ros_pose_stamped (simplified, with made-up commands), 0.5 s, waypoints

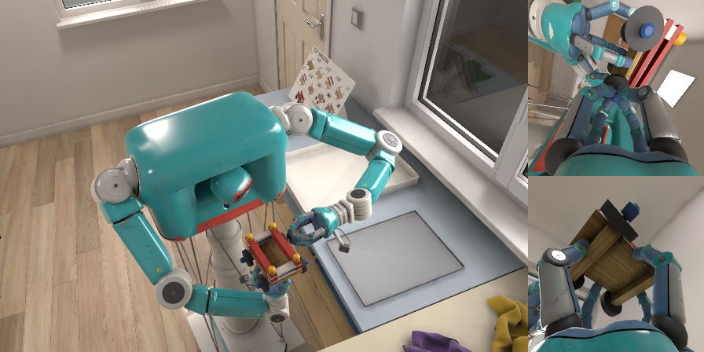R 384 0 363, 0 0 100, 100 0 0, 93, tips 0 -53 123, 39 0 123, 0 53 123, -42 0 123. L 343 83 365, 0 -100 0, 92 0 39, 8, tips 0 10 122, 10 0 122, 0 -11 122, -11 0 122. Base. Camera 919 -254 1203, -66 31 -68, 48 88 -6
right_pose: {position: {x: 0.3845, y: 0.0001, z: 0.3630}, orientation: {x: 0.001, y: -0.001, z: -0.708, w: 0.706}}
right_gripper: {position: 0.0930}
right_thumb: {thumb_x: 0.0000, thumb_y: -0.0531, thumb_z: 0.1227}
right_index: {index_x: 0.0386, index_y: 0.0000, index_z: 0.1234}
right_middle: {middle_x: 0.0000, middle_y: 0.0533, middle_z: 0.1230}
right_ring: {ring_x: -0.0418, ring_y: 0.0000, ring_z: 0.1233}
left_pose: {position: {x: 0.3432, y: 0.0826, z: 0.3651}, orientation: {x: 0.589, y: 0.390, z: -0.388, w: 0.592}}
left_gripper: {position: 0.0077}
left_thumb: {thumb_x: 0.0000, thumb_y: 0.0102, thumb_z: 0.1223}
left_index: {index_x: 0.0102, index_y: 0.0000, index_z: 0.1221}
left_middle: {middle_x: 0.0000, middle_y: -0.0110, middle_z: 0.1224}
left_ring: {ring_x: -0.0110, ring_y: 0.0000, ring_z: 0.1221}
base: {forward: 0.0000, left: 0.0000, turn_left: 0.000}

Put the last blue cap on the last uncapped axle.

right_pose: {position: {x: 0.3838, y: -0.0004, z: 0.3632}, orientation: {x: 0.002, y: -0.001, z: -0.708, w: 0.706}}
right_gripper: {position: 0.0784}
right_thumb: {thumb_x: 0.0000, thumb_y: -0.0122, thumb_z: 0.1118}
right_index: {index_x: -0.0114, index_y: 0.0000, index_z: 0.0914}
right_middle: {middle_x: 0.0080, middle_y: -0.0017, middle_z: 0.1030}
right_ring: {ring_x: 0.0032, ring_y: 0.0000, ring_z: 0.1023}
left_pose: {position: {x: 0.3430, y: 0.0704, z: 0.3653}, orientation: {x: 0.592, y: 0.389, z: -0.387, w: 0.590}}
left_gripper: {position: 0.0000}
left_thumb: {thumb_x: 0.0000, thumb_y: -0.0022, thumb_z: 0.1150}
left_index: {index_x: -0.0068, index_y: 0.0010, index_z: 0.1121}
left_middle: {middle_x: 0.0000, middle_y: 0.0066, middle_z: 0.1119}
left_ring: {ring_x: 0.0060, ring_y: 0.0010, ring_z: 0.1121}
base: {forward: 0.0002, left: 0.0000, turn_left: 0.001}
